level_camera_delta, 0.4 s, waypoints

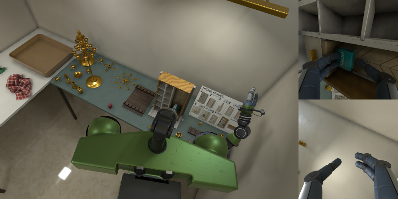R 655 830 632, 50 -16 85, 49 86 -12, 33, tips 0 -25 145, 12 24 147, -12 24 147. L 305 1323 817, 42 47 78, 22 -88 41, 45, tips 0 32 145, 12 -30 147, -12 -31 146. Base. Camera 2276, 5 83 56, 100 -6 0

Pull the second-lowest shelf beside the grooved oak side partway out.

R500500500500500500501t500500501i500500500m500501500 L478494460500500500501i500500500m500500500 B500500500
